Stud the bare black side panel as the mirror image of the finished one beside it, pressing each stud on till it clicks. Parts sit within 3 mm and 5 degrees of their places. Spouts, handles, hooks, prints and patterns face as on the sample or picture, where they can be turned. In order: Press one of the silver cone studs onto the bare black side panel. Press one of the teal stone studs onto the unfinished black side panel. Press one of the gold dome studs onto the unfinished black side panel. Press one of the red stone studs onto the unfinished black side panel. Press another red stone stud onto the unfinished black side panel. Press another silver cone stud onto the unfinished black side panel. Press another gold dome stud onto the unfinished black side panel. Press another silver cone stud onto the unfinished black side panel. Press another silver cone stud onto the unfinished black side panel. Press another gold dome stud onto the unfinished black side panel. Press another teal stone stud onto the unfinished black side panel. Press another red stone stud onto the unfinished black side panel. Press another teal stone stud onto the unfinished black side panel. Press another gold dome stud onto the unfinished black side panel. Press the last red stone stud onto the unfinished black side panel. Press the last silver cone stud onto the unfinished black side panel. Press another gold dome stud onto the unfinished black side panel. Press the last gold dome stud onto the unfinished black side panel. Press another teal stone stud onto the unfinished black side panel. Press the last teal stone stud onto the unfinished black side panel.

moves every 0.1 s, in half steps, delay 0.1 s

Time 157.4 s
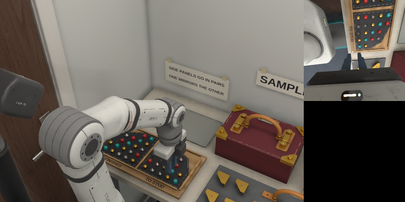C540 R503730441500600501555499584020e456625375

hold
hold
hold
hold
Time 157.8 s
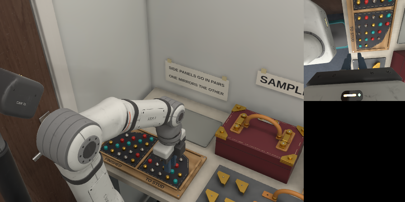C540 R502729440500600500555500584020e455625374

hold
hold
hold
hold
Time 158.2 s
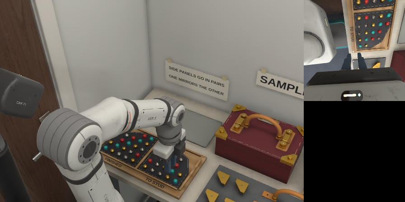C540 R502730440500600500555500584020e455625374

done
